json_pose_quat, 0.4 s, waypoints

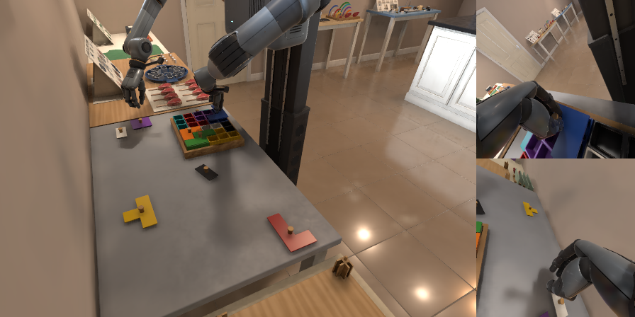R 452 -302 163, 0 0 -100, 87 50 0, 15, tips 16 31 123, 25 62 125, 6 62 125, -13 40 67. L 146 -172 87, -2 -4 -100, 79 61 -4, 5, tips 17 -35 123, 24 -56 124, 6 -57 124, -13 -42 57. Base. Camera 801 772 674, -50 -62 -61, -77 63 0
{"right": {"position": [0.452, -0.302, 0.163], "rotation": [0.000, -0.501, -0.865, 0.000], "gripper": 0.015, "thumb": [0.016, 0.031, 0.123], "index": [0.025, 0.062, 0.125], "middle": [0.006, 0.062, 0.125], "ring": [-0.013, 0.040, 0.067]}, "left": {"position": [0.146, -0.172, 0.087], "rotation": [0.000, -0.443, -0.896, 0.022], "gripper": 0.005, "thumb": [0.017, -0.035, 0.123], "index": [0.024, -0.056, 0.124], "middle": [0.006, -0.057, 0.124], "ring": [-0.013, -0.042, 0.057]}, "base": [0.000, 0.000, 0.000]}

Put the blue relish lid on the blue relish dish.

{"right": {"thumb": [0.017, 0.030, 0.123], "middle": [0.006, 0.063, 0.125]}, "left": {"position": [0.145, -0.172, 0.074], "gripper": 0.000, "thumb": [0.018, -0.048, 0.119], "index": [0.023, -0.050, 0.122], "middle": [0.006, -0.050, 0.121]}}
